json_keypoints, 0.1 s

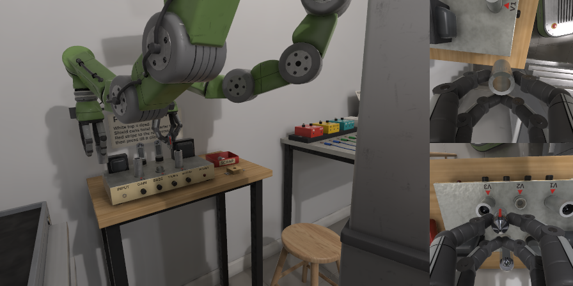R 581 -67 181, -1 -1 -100, 31 95 -1, 14, tips 18 -16 146, 18 14 146, -18 6 145, -18 -4 146. L 617 178 187, 0 0 -100, -97 22 0, 24, tips 18 20 146, 18 -20 146, -18 -6 146, -18 5 145. Base. Camera -137 481 366, 65 -73 -23, -75 -65 -5
{"right": {"points": [582.5, -66.3, 301.4, 576.2, -83.5, 181.6, 586.6, -51.1, 181.3], "thumb": [18.3, -15.9, 145.7], "index": [18.4, 14.2, 146.1], "middle": [-18.4, 5.6, 145.3], "ring": [-18.4, -3.9, 145.6]}, "left": {"points": [617.0, 177.8, 307.0, 595.5, 182.5, 187.0, 638.2, 172.8, 186.9], "thumb": [17.6, 19.9, 146.3], "index": [18.4, -19.9, 146.4], "middle": [-18.4, -6.2, 145.6], "ring": [-18.4, 4.6, 145.5]}, "base": [0.0, 0.0, 0.000]}

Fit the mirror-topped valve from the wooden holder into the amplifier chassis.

{"right": {"points": [595.3, -35.4, 283.5, 592.0, -45.0, 163.5, 598.1, -26.0, 163.5], "thumb": [18.3, 12.8, 128.9], "index": [18.4, -25.9, 119.2], "middle": [-18.4, -32.2, 116.4], "ring": [-18.4, 34.1, 115.6]}, "left": {"points": [617.1, 178.0, 307.0, 602.6, 181.0, 187.0, 631.0, 174.5, 187.0], "thumb": [17.7, 8.9, 142.3], "index": [20.4, -3.9, 140.4], "middle": [-18.4, 7.8, 138.7], "ring": [-18.4, -10.0, 137.9]}, "base": [-0.1, 0.0, 0.000]}
